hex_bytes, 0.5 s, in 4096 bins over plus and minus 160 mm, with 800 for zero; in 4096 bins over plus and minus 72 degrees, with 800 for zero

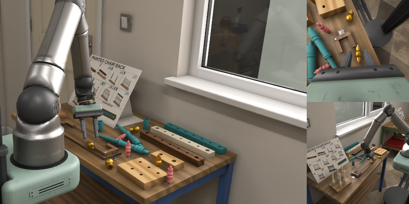R -209 591 1350, 22 87 -44, -90 0 -44, 37. Base. Camera 657, 2 31 95, 100 -7 0

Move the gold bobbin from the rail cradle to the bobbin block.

7388039677F880280CAAC800800800
